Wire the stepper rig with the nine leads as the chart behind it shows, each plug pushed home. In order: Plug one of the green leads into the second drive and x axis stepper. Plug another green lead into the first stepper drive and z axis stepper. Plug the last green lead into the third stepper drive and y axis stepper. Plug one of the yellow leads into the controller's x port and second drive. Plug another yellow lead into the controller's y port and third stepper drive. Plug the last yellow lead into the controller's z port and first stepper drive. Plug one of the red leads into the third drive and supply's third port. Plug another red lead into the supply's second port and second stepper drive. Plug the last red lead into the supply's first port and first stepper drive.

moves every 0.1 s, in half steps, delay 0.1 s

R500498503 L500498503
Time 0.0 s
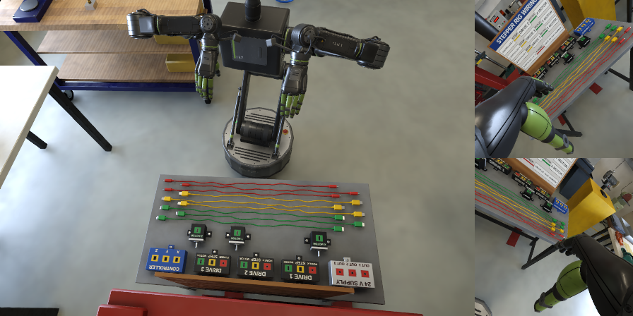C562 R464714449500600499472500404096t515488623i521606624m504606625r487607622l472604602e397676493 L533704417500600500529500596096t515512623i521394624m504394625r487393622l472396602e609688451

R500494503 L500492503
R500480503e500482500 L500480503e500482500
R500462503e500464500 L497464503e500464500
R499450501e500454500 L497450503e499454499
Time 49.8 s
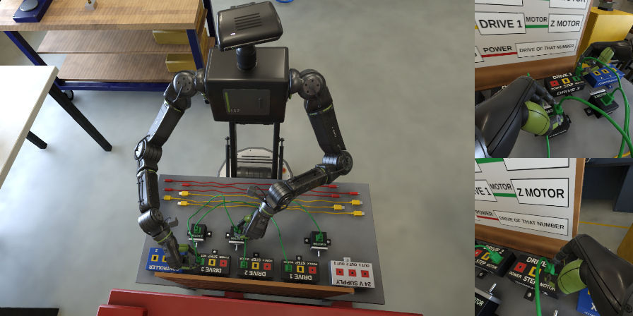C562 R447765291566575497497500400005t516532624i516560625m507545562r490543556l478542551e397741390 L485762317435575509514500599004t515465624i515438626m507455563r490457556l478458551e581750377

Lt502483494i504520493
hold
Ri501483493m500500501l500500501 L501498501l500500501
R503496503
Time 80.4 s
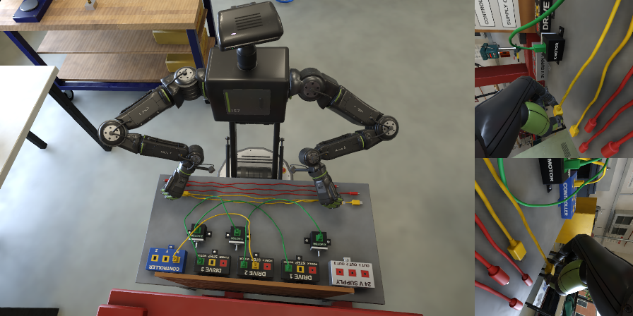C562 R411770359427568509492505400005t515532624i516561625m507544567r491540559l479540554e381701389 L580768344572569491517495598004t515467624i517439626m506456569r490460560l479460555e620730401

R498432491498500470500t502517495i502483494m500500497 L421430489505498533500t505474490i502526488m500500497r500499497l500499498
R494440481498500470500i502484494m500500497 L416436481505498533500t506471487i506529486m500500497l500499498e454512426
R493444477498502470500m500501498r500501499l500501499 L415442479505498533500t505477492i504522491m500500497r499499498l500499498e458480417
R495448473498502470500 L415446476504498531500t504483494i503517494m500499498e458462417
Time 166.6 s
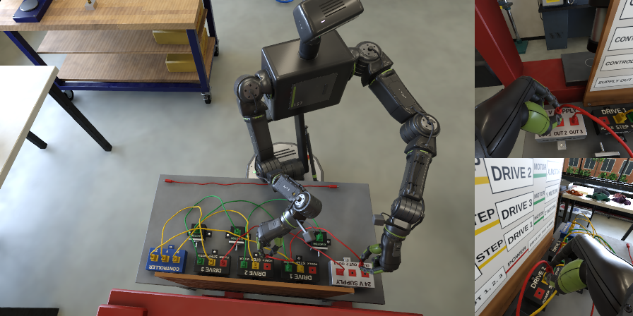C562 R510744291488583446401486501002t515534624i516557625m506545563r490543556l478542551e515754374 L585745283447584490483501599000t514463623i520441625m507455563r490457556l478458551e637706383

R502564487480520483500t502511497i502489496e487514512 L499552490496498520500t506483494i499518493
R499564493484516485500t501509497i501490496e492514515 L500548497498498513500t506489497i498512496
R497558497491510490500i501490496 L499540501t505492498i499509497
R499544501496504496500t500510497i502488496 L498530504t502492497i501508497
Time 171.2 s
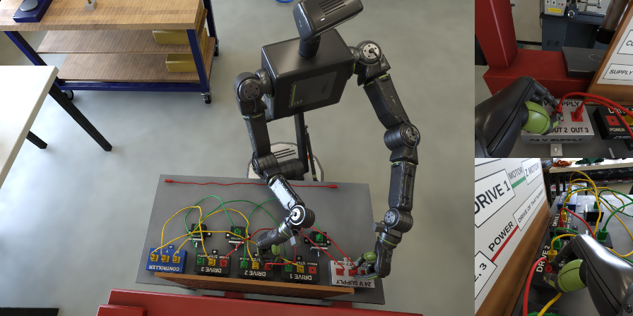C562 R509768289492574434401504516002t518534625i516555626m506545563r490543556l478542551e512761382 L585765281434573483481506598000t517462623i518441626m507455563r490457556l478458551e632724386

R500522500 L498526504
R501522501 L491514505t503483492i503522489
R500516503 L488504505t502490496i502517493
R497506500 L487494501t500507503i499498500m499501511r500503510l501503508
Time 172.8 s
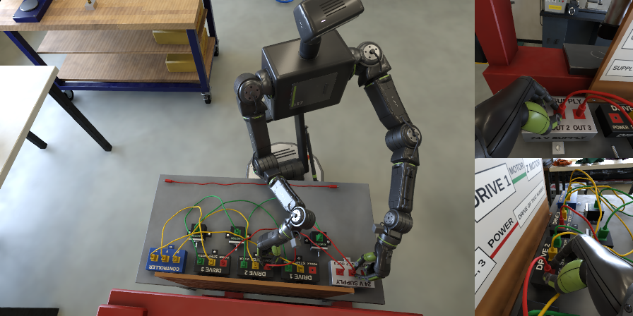C562 R510769288492576435401503516003t518533624i516558625m506543568r490542560l478540555e513761382 L586767281435574484481505598000t514463623i516441625m507456573r490460565l479461559e632724386

R501486513t499498500i499502500r500500505 L505488506t500502500
R503468527t501500500m500500501r500500505 L518476508i500501500
R506446540501498501500e497504503 L529462512499500499500t500499500
R505426549504496504500r499500500 L533450516
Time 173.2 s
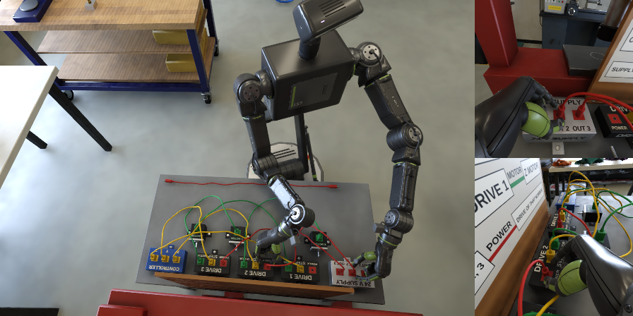C562 R510766291492576435401504516012t514528625i515566625m506544574r490540567l478539559e513761383 L586765281435574484481505598012t515472625i515434626m507456574r490460566l479461559e634723386

R502412551508494506500i500499500r500500499 L533440519500500494500
R500404551509490508500r500500498 L530430522501502492500
R480416553513486512500e513492494 L525428528501502489500
R448438556519484515500e512502508 L520430538501502483500e544448514
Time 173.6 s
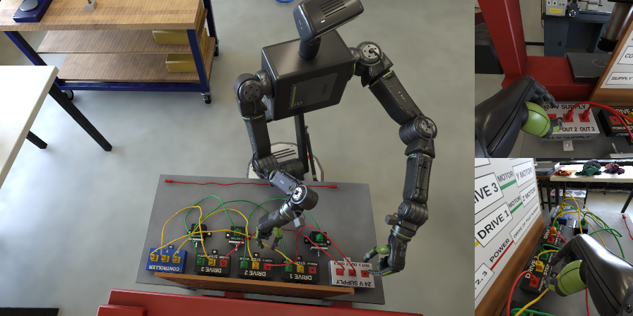C562 R510749302492578438401499511011t515528625i515565625m506543574r490540567l478539559e512760382 L594753285438577484482506598011t515472625i515435626m507456574r490460566l479461559e644717389

R423462558523482517500e489512515 L508442549501502477500
R409484551522480518500e458518516 L495462555503504473500
R402496546522478518500e439522519 L484480557505504472500
R399500546523478520500 L479490558505504472500
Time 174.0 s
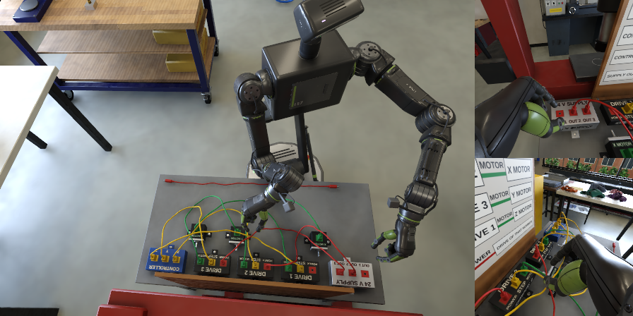C562 R496740314490586450401486496011t515528625i515565625m506543574r490540566l478539559e509763384 L597742294450586485485508598011t515472625i515435626m507456574r490460566l479461559e653707393

R402498546523480520500 L477496558503504470500
R404498545523480520500 L477500558503504470500
R404498545523478520500e437510529 L477498558502504472500
R404498548523478520500e468512531 L477500558505504472500
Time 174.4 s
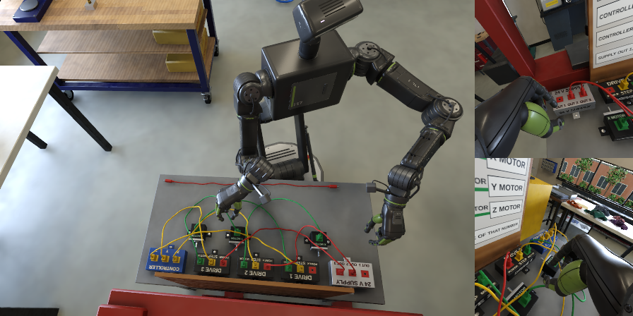C562 R474741324485592463406475477011t515528625i515565625m506543574r490540566l478539559e493766389 L593741307470595488489509599011t515472625i515435626m507456574r490460566l479461559e656701395

R405500547523478520500e470510532 L477500558505504472500
R405502547523480520500e437504540 L477500558503504470500
R405500547523480520500e421498546 L478500557503502470500
R406500548522478518500e426496549 L475500557502502472500
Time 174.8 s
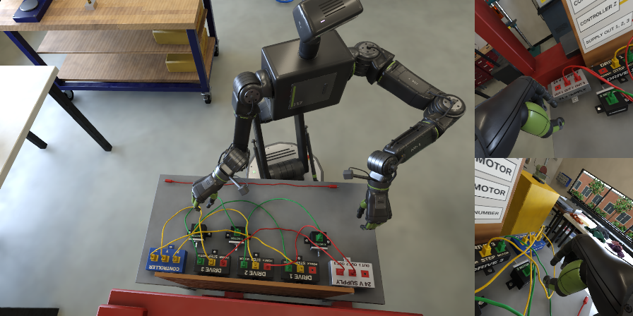C562 R453742334476594476416468456011t515528625i515565625m506543574r490540566l478539559e483768397 L589742319491599491493509599011t515472625i515435626m507456574r490460566l479461559e655696393

R408500547522478518500e434496553 L475502559502504472500
R408502550523480520500e440492559 L479506561503504470500
R419504553523480520500 L479510561505504472500
R434510555523478520500 L479512561505504472500e460482476
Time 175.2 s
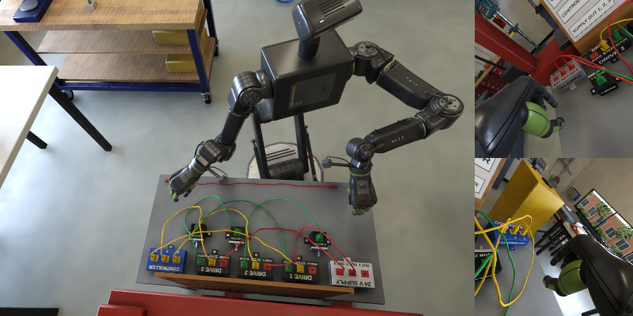C562 R432742344466593488429466438011t515528625i515565625m506543574r490540566l478539559e468767409 L584743332512599492497509600011t515472625i515435626m507456574r490460566l479461559e649692390

R450516555523478520500 L481516563503502470500e449484473
R462522557523478520500 L481522563503502470500e449490473
R472528559524478519500 L481526563503504470500
R482528558523478520500 L482528564503504470500
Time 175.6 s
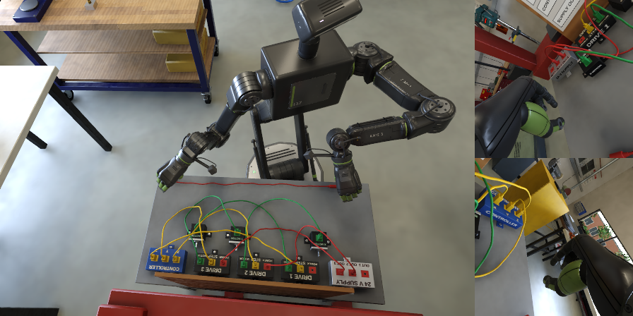C562 R419746356454589497446470421011t515528625i515565625m506543574r490540566l478539559e462767426 L580747345533594494501507600011t515472625i515435626m507456574r490460566l479461559e640689384

R488530559523478520500 L482534564503502470500
R489534557523478520500 L483536563503502473500e428504476
R493538552524478519500 L485540556503502473500e421508479
R493542546524478519500 L486544547503502470500e427534481
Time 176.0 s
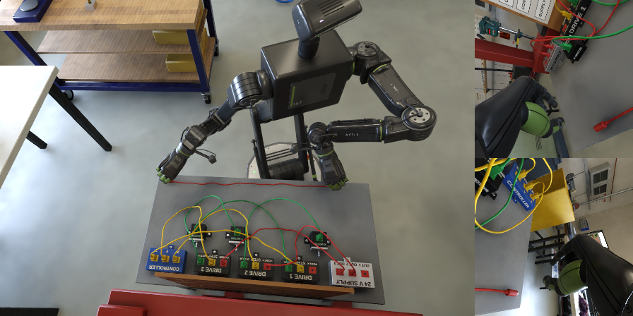C562 R415753369441581504465479409011t515528625i515565625m506543574r490540566l478539559e464765447 L577754358552585494504504600011t515472625i515435626m507456574r490460566l479461559e626691379

R495552537523478520500 L489556536503504470500
R499562523523478520500e521472569 L494566521502504472500e430540493
R504564510520480517500e499468557 L498564510503502476500e438532496
R504556504518482514500e490470540 L497552503503502482500e452530500
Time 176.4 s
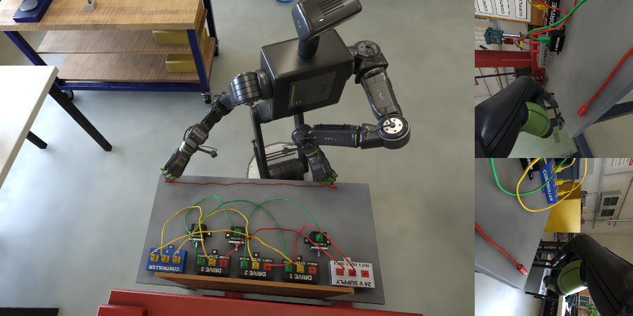C562 R413764376429570507483492402011t515528625i515565625m506543574r490540566l478539559e469759464 L575766366570572494507501600011t515472625i515435626m507456574r490460566l479461559e610699376

R503538503514488509500 L499534501501502489500
R504516502505494503500 L501514501
L503502500500500500500
hold
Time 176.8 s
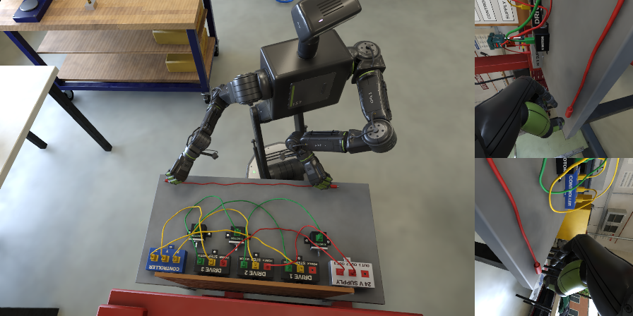C562 R413773377424564507492501400011t515528625i515565625m506543574r490540566l478539559e468756470 L575773366576564494508500600011t515472625i515435626m507456574r490460566l479461559e604703376

hold
hold
R500498500
R500498497 L503500497
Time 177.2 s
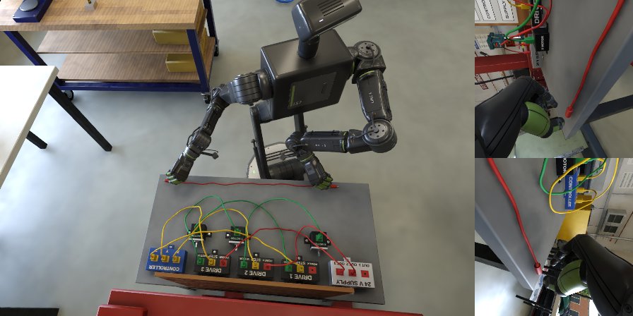C562 R413773377424565506493501400011t515528625i515565625m506543574r490540566l478539559e468755470 L575773366576565494508500600011t515472625i515435626m507456574r490460566l479461559e604703376

L504502499
hold
hold
hold
R493510498500508500500e493502493 L511510498501500499500e510514502
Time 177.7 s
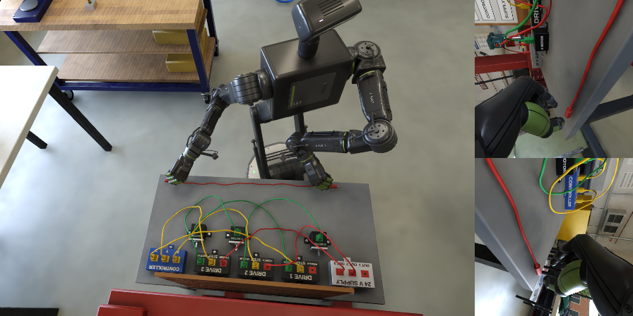C562 R413773376424564506493501400011t515528625i515565625m506543574r490540566l478539559e468756469 L575774366576565494508500600011t515472625i515435626m507456574r490460566l479461559e604703376

R485524498501514501500e488502487 L521522497e521528503
R487528498501510501500e494504490 L519526497e518532505
R496526498e494500500 L507524499e510528505
R500524500499502501500e493494504 L504524502e502528506
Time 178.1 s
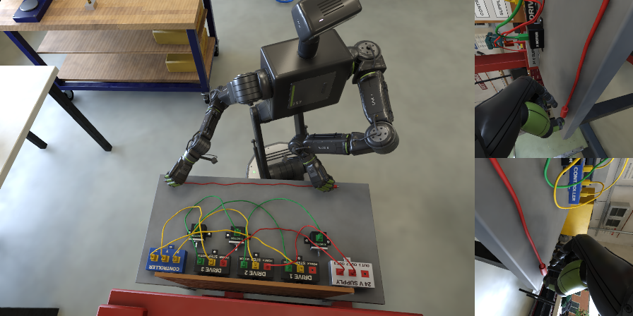C562 R411777376424564511486501401011t515528625i515565625m506543574r490540566l478539559e467756467 L578777366577564495507499600011t515472625i515435626m507456574r490460566l479461559e607708377

R501522501e494492505 L501522501e501526504
R501512501500500500500 L501514501
Li500499500
R501506501
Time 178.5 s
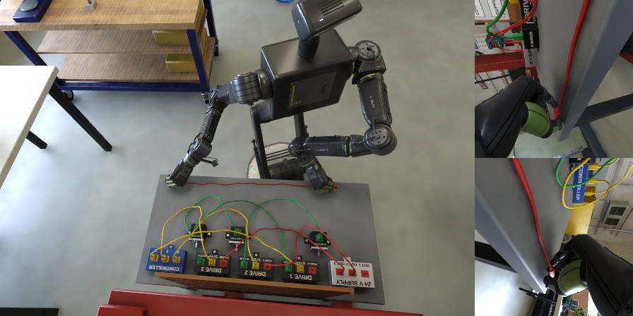C562 R410781376423563512485500401011t514528624i515565625m506543574r490540566l478539559e466755468 L578781365577564495507500600011t514472625i515435625m507456574r490460566l479461559e608713377

hold
Rt501505500i501495500 Lt501494500i501505500
hold
Rt501506500i501494500 Lt501494500i501505500
Rt501505500i501493500 Lt501494500i501507500
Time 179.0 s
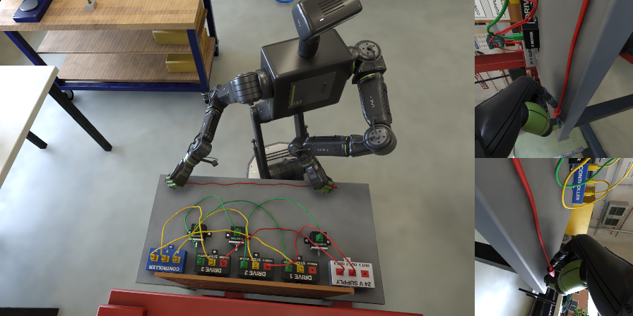C562 R410781376423563511486500401008t514531625i515564626m506543574r490540566l478539559e466755468 L578781365577564494507500600007t514468625i515436626m507456574r490460566l479461559e608713377

Rt500505500i501492500 Lt501494500i501507500
Rt500505500i501491499 Lt500494499i501509499
Rt500501499 Lt501495498i502509497
Rt501509497i502486495m500500499r500500499l501500499 Lt502487495i503517494m500500498r500500498l500500498
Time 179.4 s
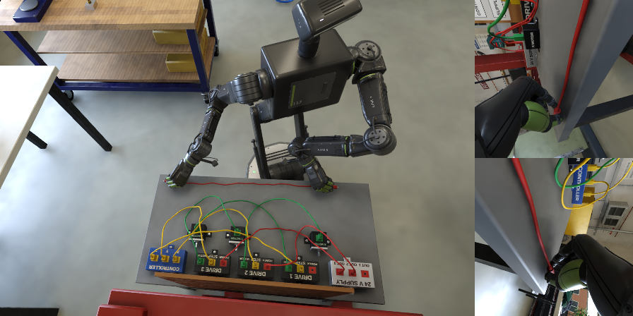C562 R411781376423563511486500401002t515535625i515562627m506543574r490540566l478539559e466755468 L578781365577564494508500600002t514464625i515438627m507456574r490460566l479461559e607713377

R501508504t502517494i504478492m500500497r500500497l501500497 Lt503480492i505524490m500500497r500500497l501500497
Rt503522492i505473489 Lt503479492i505526490m500500497r500500497
Rm500500497r500500497l501500497 Lt502480492m500500497r500500497l501499497
Rm500500497r500500497 Lm500500497r500500497
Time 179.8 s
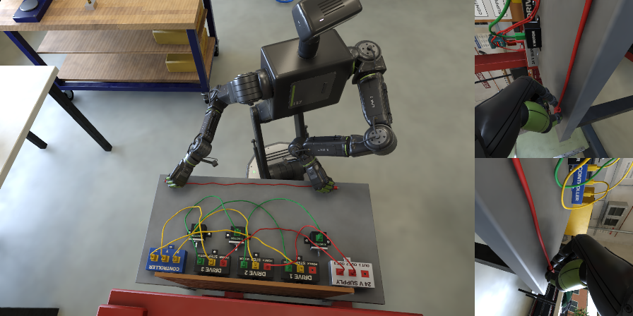C562 R410781375423563511486499401000t515537624i515560627m506543572r490540564l479539557e466755468 L578780365577563494507501600000t515461624i518439627m507456571r490460563l479461557e608712377

Rm500500497l501501498 Lm500500497r500500497l500500498
Rm500500497r500500497l500500498 Lm500500497r500500497l500500498
R501504504 L503504503
R504482502502502496500m500500497r500501497l500500498 L503492503m500500497r500499497l500499498e500486497
